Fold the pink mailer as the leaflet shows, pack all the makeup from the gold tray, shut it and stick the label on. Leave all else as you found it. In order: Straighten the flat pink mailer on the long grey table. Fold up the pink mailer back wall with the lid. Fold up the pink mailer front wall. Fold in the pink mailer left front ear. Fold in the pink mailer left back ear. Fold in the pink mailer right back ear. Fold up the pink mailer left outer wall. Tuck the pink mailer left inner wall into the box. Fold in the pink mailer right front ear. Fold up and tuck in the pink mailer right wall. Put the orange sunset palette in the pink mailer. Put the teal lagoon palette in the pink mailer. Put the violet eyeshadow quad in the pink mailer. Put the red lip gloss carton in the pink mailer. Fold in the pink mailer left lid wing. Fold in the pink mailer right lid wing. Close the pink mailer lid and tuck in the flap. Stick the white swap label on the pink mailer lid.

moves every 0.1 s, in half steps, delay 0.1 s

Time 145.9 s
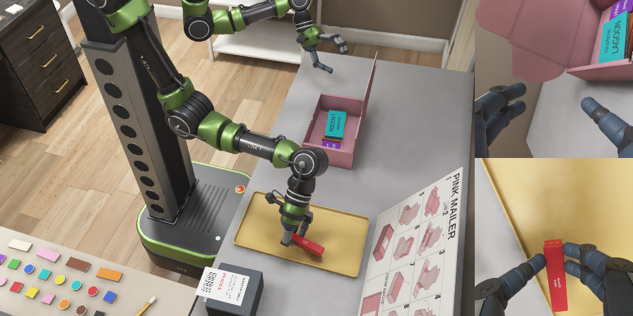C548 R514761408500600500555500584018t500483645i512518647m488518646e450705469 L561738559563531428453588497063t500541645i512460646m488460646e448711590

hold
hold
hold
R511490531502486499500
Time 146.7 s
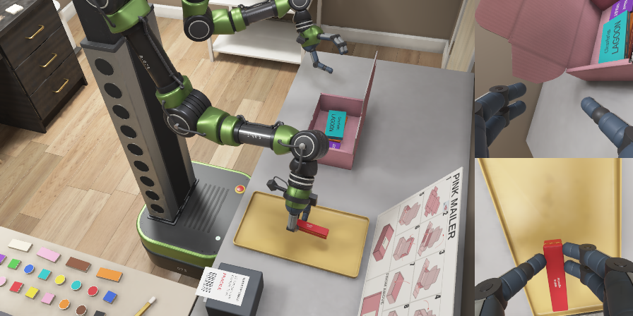C548 R517757417500600501541499591018t500483645i512518646m488518646e449706472 L561738559563531428453588497063t500541645i512460646m488460646e448711590

R534478600504450500500
R533478599504450500500
R533478599504450500500
R534476600504450500500
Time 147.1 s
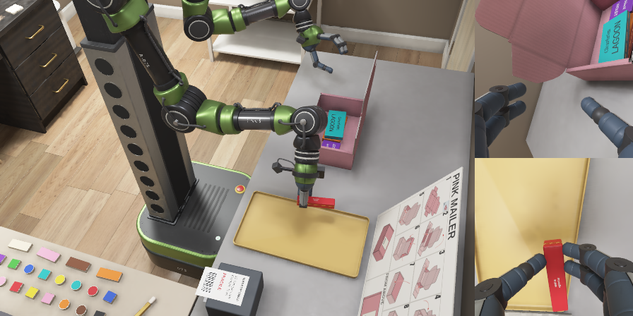C548 R523753433499600503515498599018t500483645i512518646m488518646e446708478 L561738559563531428453588497063t500541645i512460646m488460646e448711590

R534476600504450500500
R534478600504450500500
R534478600504450500500
R534478600506450499500
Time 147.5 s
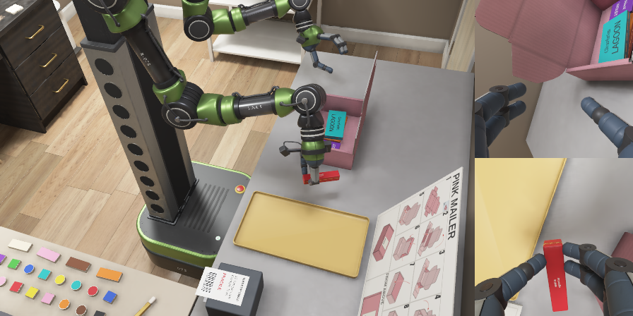C548 R529750450498600504487496599018t500483645i512518646m488518646e445708482 L561738559563531428453588497063t500541645i512460646m488460646e449711590

R534478600506450499500
R536480599503450498500
R536482599503450498500
R538488600501450497500
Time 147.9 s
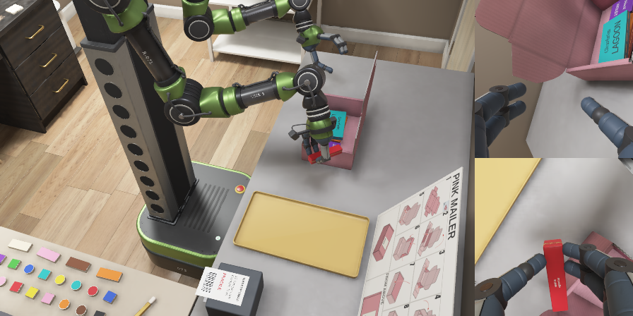C548 R535746466497600506460493591018t500483645i512518646m488518646e445708486 L561738559563531428453588497063t500541645i512460646m488460646e449711590

R538492600501450497500
R541498601501450497500
R541500601498450497500
R545502601498450497500
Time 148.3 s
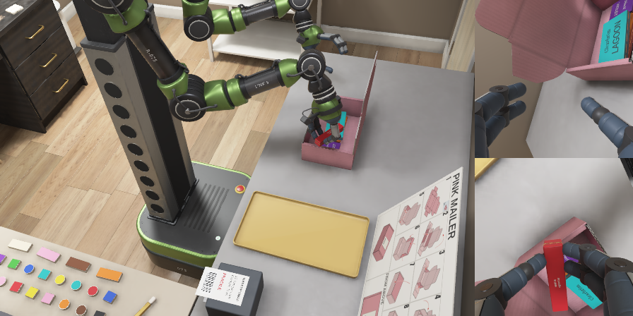C548 R541746482496600504436494577018t500483645i512518646m488518646e448708489 L561738559563531428453588497063t500541645i512460646m488460646e449711590

R547504600497452495500
R546504598499452494500
R548506597499452494500
R543516588499454494500
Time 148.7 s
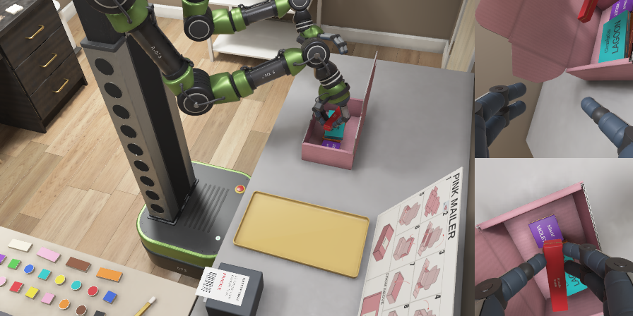C548 R549746498497600502418497557018t500483645i512518646m488518646e452706493 L561738559563531428453588497063t500541645i512460646m488460646e449711590

R539528577499460494500
R527546556498470497500
R517560539498480497500
R507570521
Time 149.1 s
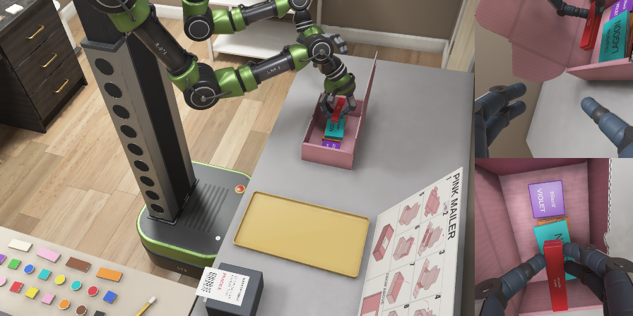C548 R556751509499600500408499538018t500483645i512518646m488518646e456704497 L561738559563531428453588497063t500541645i512460646m488460646e449711590

R501570511
R499550503
R497526499502500499500
hold
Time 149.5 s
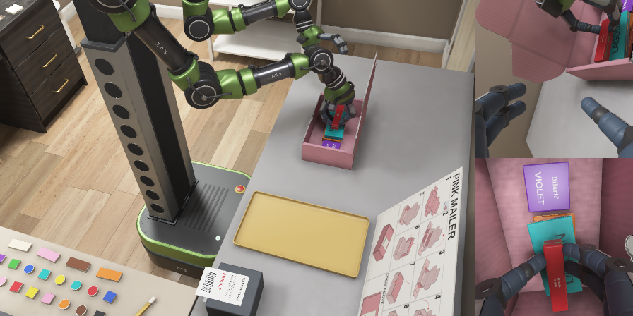C548 R556762511500600500406500535018t500483645i512518646m488518646e456704497 L561738559563531428453588497063t500541645i512460646m488460646e448711590

hold
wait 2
Rt500503499i500497499m500497499
Rt500499500i500499500m500499500
Rt500498500i500502500m500502500
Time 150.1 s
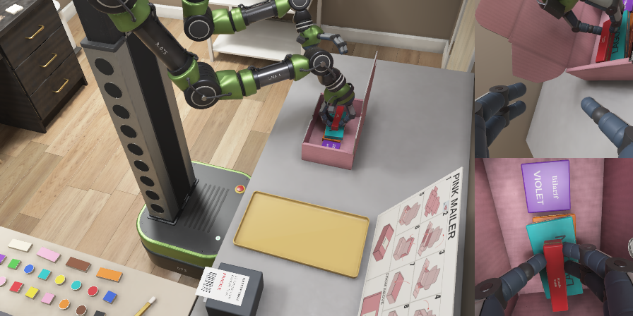C548 R556762511500600500406500535018t500483645i512518646m488518646e456704497 L561738559563531428453588497063t500541645i512460646m488460646e449711590

Rt500497500i500503500m500503500
Rt500497500i500504500m500505500
Rt500495500i500505500m500505500
Rt500495500
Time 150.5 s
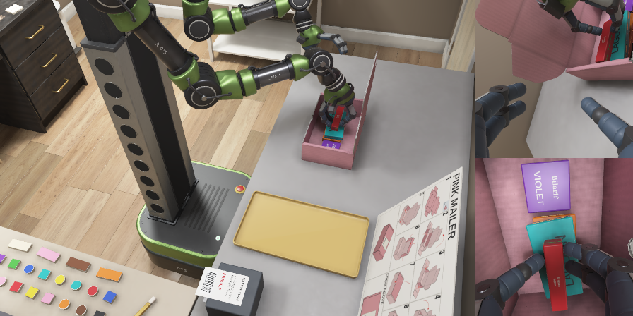C548 R556762511500600500406500535024t500480645i512520646m488521646e456704497 L561738559563531428453588497063t500541645i512460646m488460646e449711590

Ri500503500
hold
hold
R496482498502502499500
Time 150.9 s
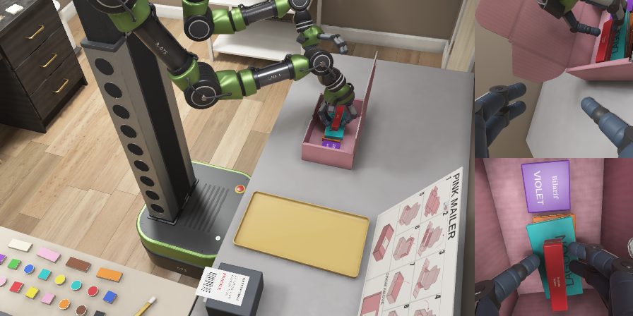C548 R556762511500600500406500535032t500475645i512524646m488524646e456704497 L561738559563531428453588497063t500541645i512460646m488460646e449711590

R493450492506506499500
R486428483513514499500t500499500i500501500m500501500
R477428472521526500500
R467444461529536498500t500498500
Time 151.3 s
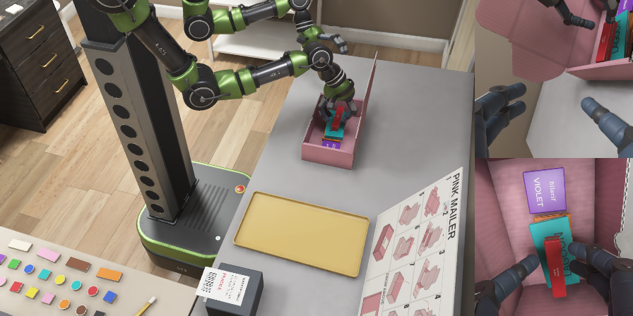C548 R555754509501600506409498541034t500474645i512525647m488525646e454705496 L561738559562531428453588497063t500541645i512460646m488460646e449711590

R459462452536544498500t500499500i500501500m500501500
R456474447540550498500t500499500i500501500m500501500
R452478444542552497500
R452482444542554497500t500499500i500501500m500501500
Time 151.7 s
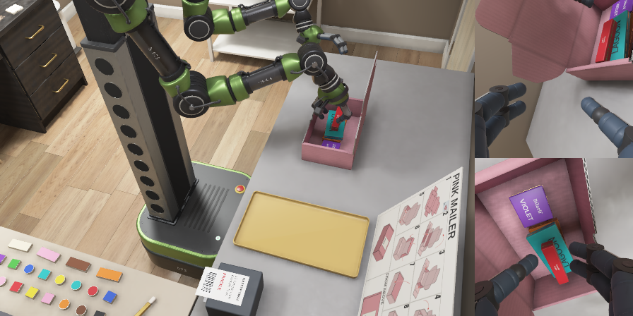C548 R550749503505597523420490560035t500473645i512526647m488526646e449707492 L561738559562531428453588497063t500541645i512460646m488460646e449711590

R451482442542554497500
R451482442543554499500t500499500i500501500m500501500
R452482444543554499500i500501500m500501500
R452484444543556499500t500499500i500501500m500501500
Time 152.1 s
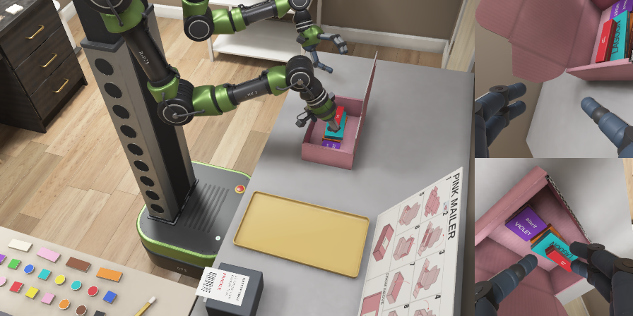C548 R542746494517589542441475577037t500472645i512526647m488526647e439710488 L561738559562531428453588497063t500541645i512460646m488460646e449711590

R454484443541556500500i500501500m500501500
R460484442540556498500t500499500i500501500m500501500
R469484437540556498500t500499500i500501500m500501500
R477486435540556498500t500499500i500502500m500502500
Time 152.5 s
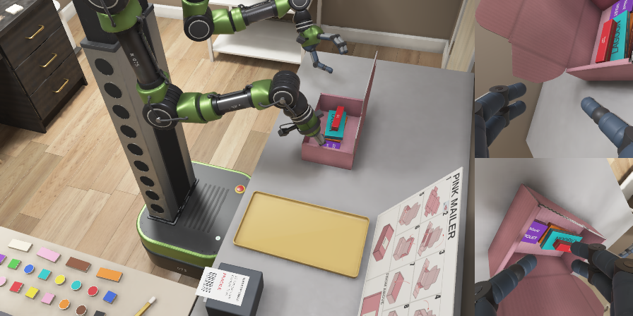C548 R536743485533577554466456583039t500471645i512527647m488527647e430711486 L561738559562531428453588497063t500541645i512460646m488460646e449711590

R484486431541556500500t500499500i500501500m500501500
R488486431539556501500t500499500i500501500m500501500
R492486429539556501500t500499500i500501500m500501500
R491486431539556501500t500498500
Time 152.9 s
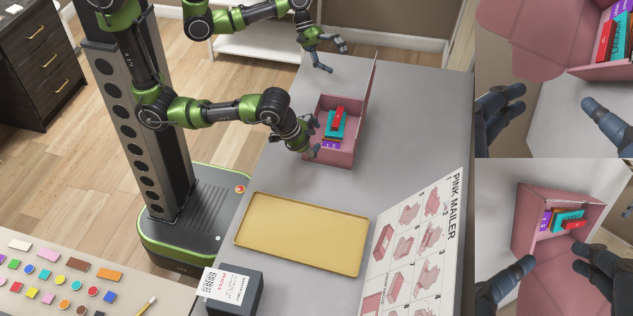C548 R534741475551565557491438578041t500470645i512529647m488529647e425712486 L561738559562531428453588497063t500541645i512460646m488460646e449711590

R493486431539556501500t500499500i500501500m500501500
R497484433540556502500t500499500i500501500m500501500
R503482436539556503500t500499500i500501500m500501500
R514480444539556503500i500502500m500502500 L495486480503496498500
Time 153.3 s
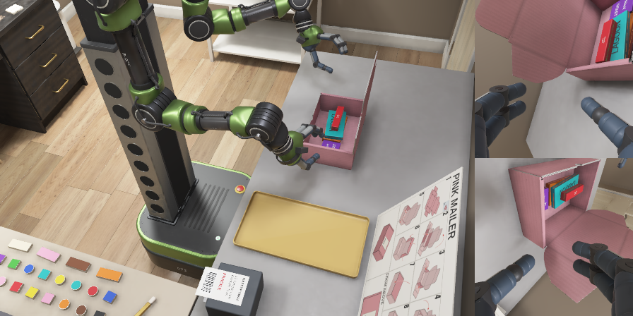C548 R534738463568553552514422561043t500469645i512529647m488529647e424712486 L561738559563531428453588497063t500541645i512460646m488460646e449711590

R526480453539556503500i500501500m500501500 L492464440510488494500
R539478459539558503500t500499500i500501500m500501500 L485442405516480488500
R548476466540558505500i500501500m500501500 L481426382519476485500
R554474469540556505500t500498500 L479420374521474484500
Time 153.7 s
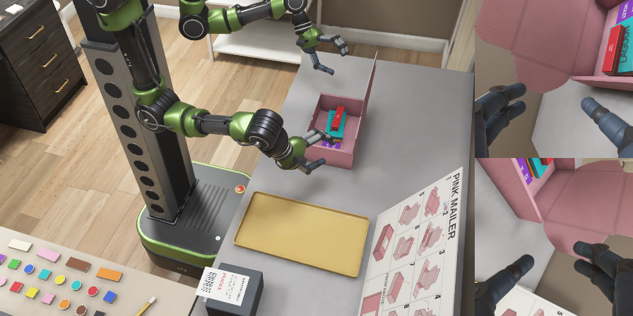C548 R539735455581544538531412536045t500468645i512531647m488531647e426712484 L560733550568533435456590500063t500541645i512460646m488460646e445711592

R560472473540556505500t500499500i500501500m500501500 L480418371520474482500
R561474474540556505500t500498500i500502500m500502500 L482418370520474482500
R564472475541556507500t500499500 L482418370518474483500
R563472473541556507500t500499500 L481418368519474485500
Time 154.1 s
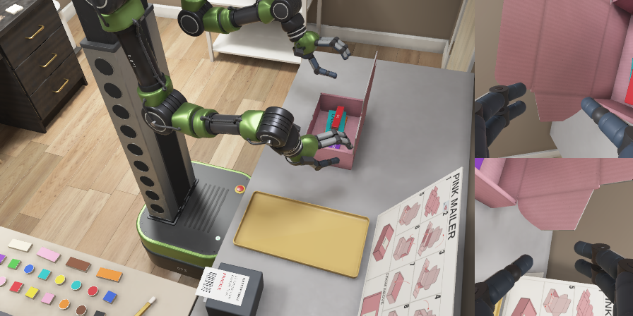C548 R549731450589540521540409504048t500467645i512532647m488532647e432711481 L558720529580534450464593505063t500541645i512460646m488460646e447711597

R563472473541556507500 L481420368519474485500
R550476479534546504500 L482432391515478487500
R532484487522530502500 L486454430510486490500
L491476468
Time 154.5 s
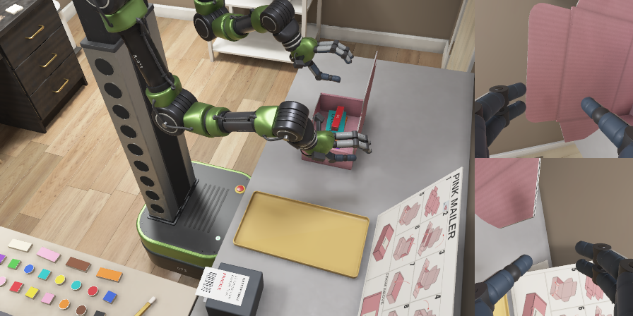C548 R559727445591541502540413472049t500466645i512533647m488533647e440709478 L555708509589531466471595510063t500541645i512460646m488460646e462712587

hold
hold
hold
L541502484501500502500
